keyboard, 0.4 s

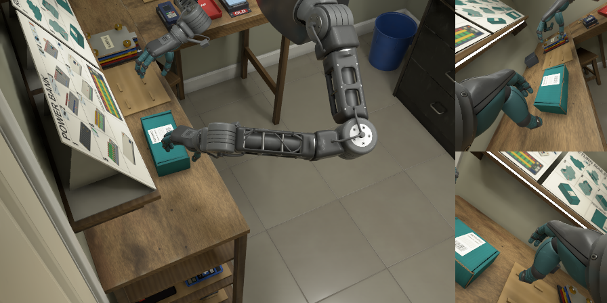R -238 1135 1179, -37 90 -22, -78 -43 -47, 70, tips 15 4 124, 24 89 126, 6 89 126, -10 41 66. L -122 1154 876, -17 98 10, 81 20 -56, 60, tips 15 -10 124, 21 -84 125, 4 -84 125, -13 -85 121. Base. Camera 2110, 0 80 60, 100 0 0

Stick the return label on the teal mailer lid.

R> x1 L> a53 f35 w82 k5 e12 l7 x20 thumb 0 -9 0 index 0 8 0 middle 0 7 0 ring 0 9 0
